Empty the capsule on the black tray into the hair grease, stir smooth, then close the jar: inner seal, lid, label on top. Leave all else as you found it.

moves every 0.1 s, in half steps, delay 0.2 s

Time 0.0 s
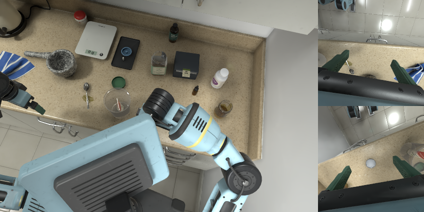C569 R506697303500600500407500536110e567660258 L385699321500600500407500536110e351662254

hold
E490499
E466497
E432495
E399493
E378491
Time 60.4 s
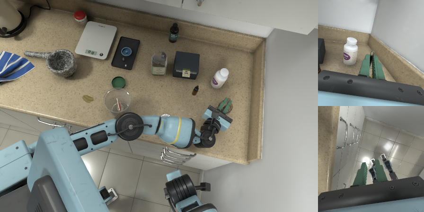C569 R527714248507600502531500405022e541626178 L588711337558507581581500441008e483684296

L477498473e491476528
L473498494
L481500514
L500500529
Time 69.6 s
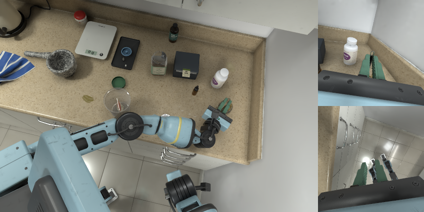C569 R527714248507600502531500405022e541626178 L588712337558507581581500441008e482683298

L486500474
L501500491
L517500514
L525500524
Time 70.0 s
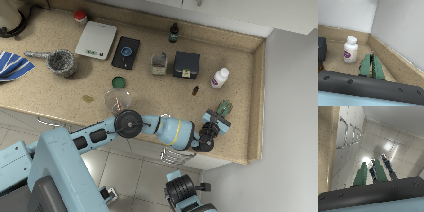C569 R527714248507600503531500405022e541626178 L585712331559507581581500441008e481681300

L522502522
L506500502
L489500481
L483498472e492478519
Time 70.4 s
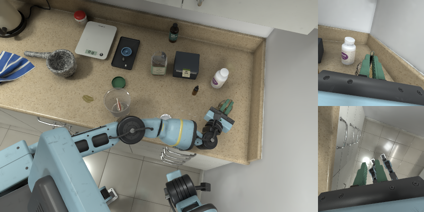C569 R527714248507600502531500405022e541626178 L589712336558507581581500441008e483684295

L485500476
L499500494
L513500516
L518500527
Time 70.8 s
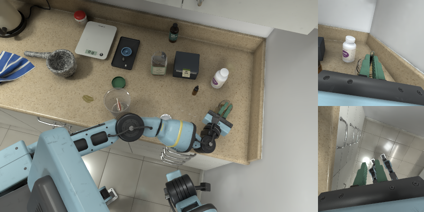C569 R527714248507600503531500405022e541626178 L587711331559507581581500441008e482681298

L517500525
L501502506
L485500483
L475496476
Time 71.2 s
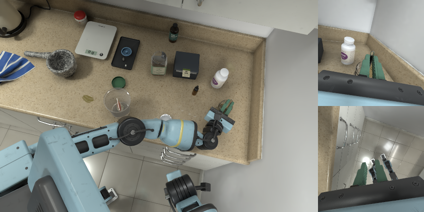C569 R527714248507600502531500405022e541626178 L590712335558507581581500441008e484684294

L477500480
L493500500
L507500519
L509502516
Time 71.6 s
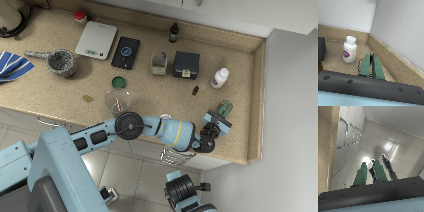C569 R527714248507600503531500405022e541626178 L585711331559507581581500441008e482681299

hold
hold
L500498500
hold
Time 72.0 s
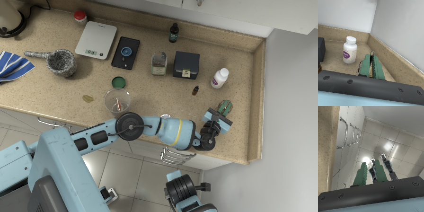C569 R527714248507600502531500405022e541626178 L587712334559507581581500441008e482682298

hold
hold
L501500503
L509500511
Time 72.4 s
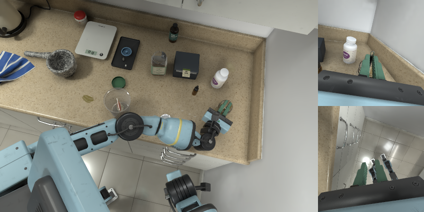C569 R527714248507600502531500405022e541626178 L587711334559507581581500441008e482682298

L515500517
L499500512
L481502499
L474500485
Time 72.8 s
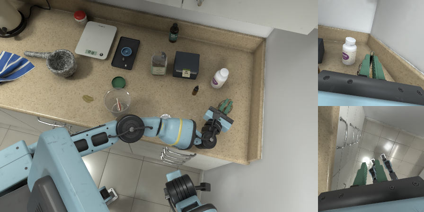C569 R527714248507600502531500405022e541626178 L588711336559507581581500441008e482683297

L481500471
L502498472
L519500486
L526502508
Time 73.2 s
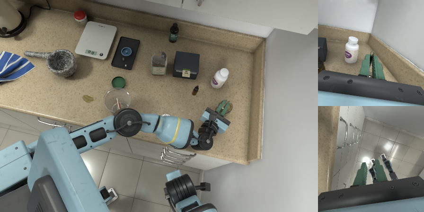C569 R527714248507600502531500405022e541626178 L585711332559507581581500441008e481681301

L524500525
L509500530
L490500522
L477498502e486478536
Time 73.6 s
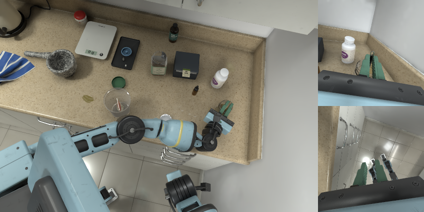C569 R527714248507600502531500405022e541626178 L589711335558507581581500441008e483684295

L472498484e485474533
L484500470
L500500471
L518502488
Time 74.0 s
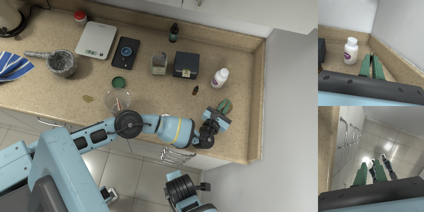C569 R527714248507600502531500405022e541626178 L584711334559507581581500441008e481680301

L528502509
L522500524
L509500530
L488500521
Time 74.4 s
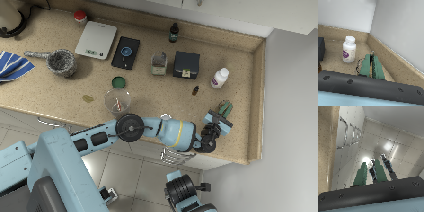C569 R527714248507600502531500405022e541626178 L588712333559507581581500441008e483683295

L476500503
L475498483
L482500469
L502498472
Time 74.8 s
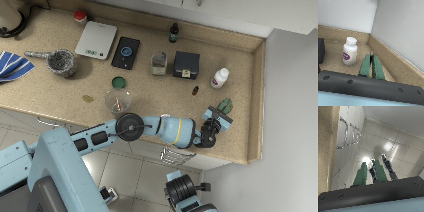C569 R527714248507600502531500405022e541626178 L586712336559507581581500441008e481681301

L519500489
L526502508
L524500525
L509500530
